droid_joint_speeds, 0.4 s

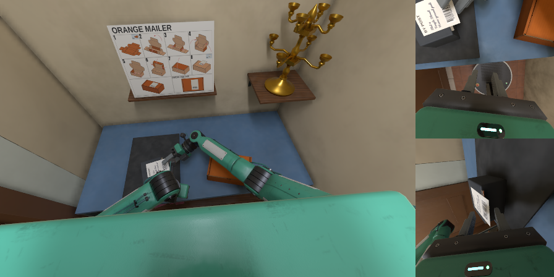R joints 31 -3 -48 52 88 -71 -7, 495 176 955, -38 82 -44, 20 -39 -90, 45. L joints 8 30 -56 131 15 -102 51, 319 104 1026, 17 -4 -98, -23 -97 0, 34. Torso joints 924. Base. Head -5 56. Camera 126 -4 1703, 56 -5 -83, -8 -100 0

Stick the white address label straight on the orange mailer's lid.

[0.01, 0.00, 0.00, -0.02, 0.00, 0.00, 0.00, 1.00, 0.00, 0.00, 0.00, 0.00, 0.00, 0.00, 0.00, 0.69, 0.000, 0.000, 0.000, 0.000, 0.00, 0.00]
